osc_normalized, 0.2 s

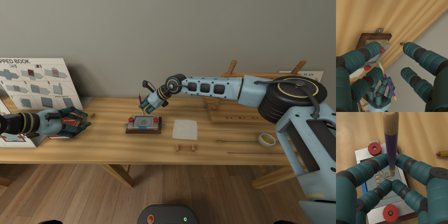R 541 119 949, 17 68 -71, 97 -26 -2, 3, tips 19 -10 131, 19 10 131, -19 5 130, -19 -6 130. L 421 349 980, 61 -35 -71, 77 47 42, 25, tips 18 20 131, 19 -21 131, -19 -20 131, -19 20 131. Base. Head 0 46. Camera 134 2 1336, 69 0 -72, 0 -100 0

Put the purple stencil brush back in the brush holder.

[-0.051, -0.059, 0.109, -0.057, 0.016, -0.125, 1.00, 0.000, 0.000, 0.000, 0.000, 0.000, 0.000, 0.000, 0.000, 0.000, 0.000, 0.000, 0.000, 0.000, 0.000, 0.000, 0.000, 0.000, 0.000, 0.55, 0.000, 0.000, 0.000, 0.000, 0.000, 0.000, 0.000, 0.000, 0.000, 0.000, 0.000, 0.000, 0.000, 0.000, 0.000, 0.000, 0.000]
